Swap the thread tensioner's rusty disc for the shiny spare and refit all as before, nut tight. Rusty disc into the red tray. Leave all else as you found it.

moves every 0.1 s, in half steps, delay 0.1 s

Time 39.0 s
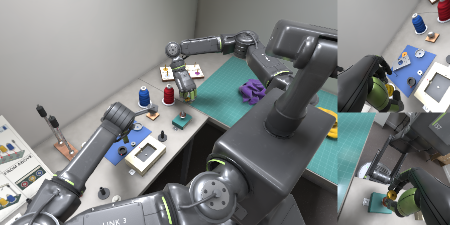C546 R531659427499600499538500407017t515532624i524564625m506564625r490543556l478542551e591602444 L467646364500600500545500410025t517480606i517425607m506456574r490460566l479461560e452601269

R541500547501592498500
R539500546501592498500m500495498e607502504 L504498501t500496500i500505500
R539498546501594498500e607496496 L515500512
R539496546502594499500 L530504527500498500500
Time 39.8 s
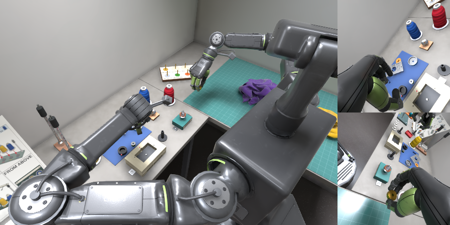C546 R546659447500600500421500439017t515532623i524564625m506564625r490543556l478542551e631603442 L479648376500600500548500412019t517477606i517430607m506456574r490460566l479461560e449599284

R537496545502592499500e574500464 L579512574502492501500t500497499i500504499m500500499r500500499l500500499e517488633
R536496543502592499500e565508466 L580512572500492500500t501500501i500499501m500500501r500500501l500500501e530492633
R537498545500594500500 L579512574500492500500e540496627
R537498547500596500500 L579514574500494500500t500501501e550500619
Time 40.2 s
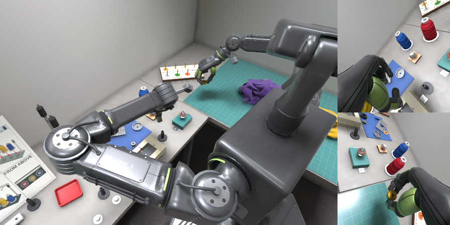C546 R555659458501600500400501503017t515532623i524564625m506564625r490543556l478542551e647604435 L497652392500600500553500415016t517475606i517432607m506457573r490460566l478461559e452597313

R535496547502594499500 L577512573502494501500
R535496545502592499500 L578514571502492499500
R531496539502582501500 L579520569501492498500
R525496532502566501500 L573530566500492500500
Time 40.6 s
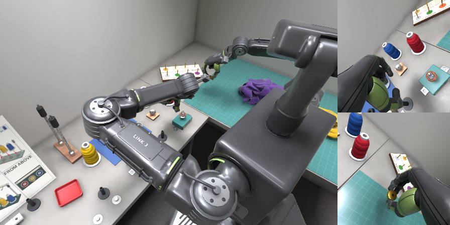C546 R563659468500600499424500565017t515532623i524564625m506564625r490543556l478542551e654606430 L514655408500600500557500418017t517476607i517431608m506456574r490460566l478461560e464598337

R514496518501538498500 L557554551
R503496505501514498500 L537572533502498501500
R499496498 L517566513
L504546501
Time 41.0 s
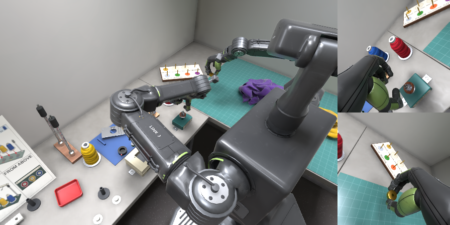C546 R565659472500600499441500581017t515532623i524564625m506564625r490543556l478542551e653606431 L525669419499600500560500420017t517476607i517431608m506456574r490460566l478461560e478606352

L499522496
hold
hold
L501498498
hold
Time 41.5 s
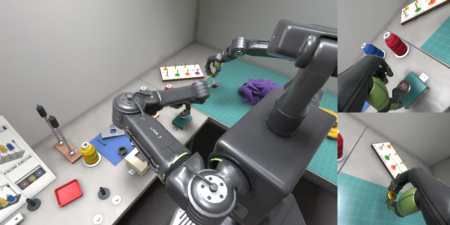C546 R565659472500600500441500581017t515532623i524564625m506564625r490543556l478542551e653606431 L525672419500600500560500420017t517476607i517431608m506456574r490460566l478461560e478608353

hold
R497498495 L499498496
R498498493 L497498495
hold
R499496496
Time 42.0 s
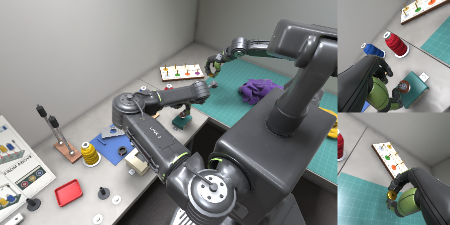C546 R565659471500600500441500581017t515532623i524564625m506564625r490543556l478542551e653606431 L524672418500600500560500420017t517476607i517431608m506456574r490460566l478461560e478608352

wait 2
L505508495t500499500i500501500e503516503
Re500496500 L510518494t500496499i500504499m500500499r500500498l501500498e505530505
L507522496t500499500i500501500m500500501r499500500l501500500e507538504
L502522499t500497499i500503499m500500499r500500499l500500499e504532501
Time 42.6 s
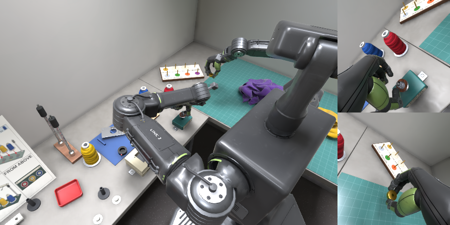C546 R565659471500600500441500581017t515532623i524564625m506564625r490543556l478542551e653605431 L526675418500600500560500420014t517474606i517433607m506457573r490460565l479461559e478613353

R501500498 L501526496t500501500i500501500m500500501r500500501l500500501
L501520496t500498499i500503499m500500499r500500499l500500499
L501508498t500499501i500501501m500500501r500500501l500500501
L499502498t500499500i500502500m500499500r499500500l500501500
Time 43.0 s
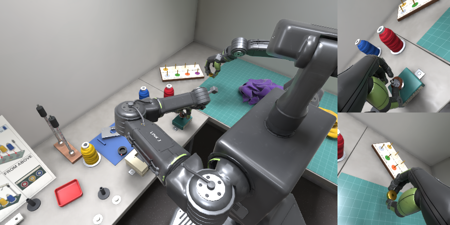C546 R565659471500600500441500581017t515532623i524564625m506564625r490543556l478542551e653606431 L526680418500600500560500420012t517473606i518435607m506457573r490460565l479461559e478617353

Lt500501500i500499500m500500501r500500501l500500501
Lt501496500i501505500
hold
hold
